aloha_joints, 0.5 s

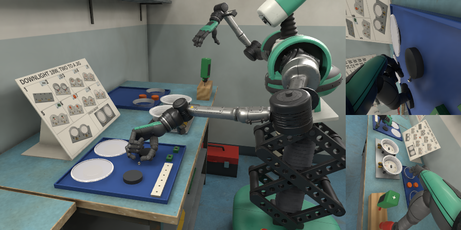R joints 70 68 -14 111 107 -99 -15, 436 -280 1066, 0 1 -100, 53 85 1, 96, tips 15 -37 106, 21 129 107, 4 131 108, -13 131 104, -31 124 84. L joints 41 77 -43 107 13 -65 23, 556 513 802, 8 77 -63, -99 10 0, 7, tips 17 -31 106, 18 -63 108, 6 -43 74, -10 -40 66, -21 -39 59. Torso joints 159. Base. Camera 279 1168 1229, 22 -91 -36, -97 -24 0
[0.724, 1.340, -0.749, 1.875, 0.226, -1.133, 0.401, 0.07, 0.017, -0.031, 0.106, 0.018, -0.063, 0.108, 0.006, -0.043, 0.074, -0.010, -0.040, 0.066, -0.021, -0.039, 0.059, 1.216, 1.192, -0.247, 1.937, 1.872, -1.735, -0.270, 1.00, 0.015, -0.037, 0.106, 0.021, 0.129, 0.107, 0.004, 0.131, 0.108, -0.013, 0.131, 0.104, -0.031, 0.124, 0.084, 0.159, 0.000, 0.000, 0.000]

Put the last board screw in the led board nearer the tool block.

[0.741, 1.430, -0.674, 1.805, 0.664, -0.960, 0.316, 0.07, 0.018, -0.031, 0.106, 0.018, -0.063, 0.108, 0.006, -0.043, 0.073, -0.010, -0.040, 0.065, -0.021, -0.039, 0.059, 1.216, 1.192, -0.247, 1.937, 1.872, -1.735, -0.270, 1.00, 0.015, -0.036, 0.107, 0.022, 0.129, 0.108, 0.004, 0.130, 0.108, -0.013, 0.130, 0.104, -0.031, 0.125, 0.084, 0.159, 0.000, 0.000, 0.000]
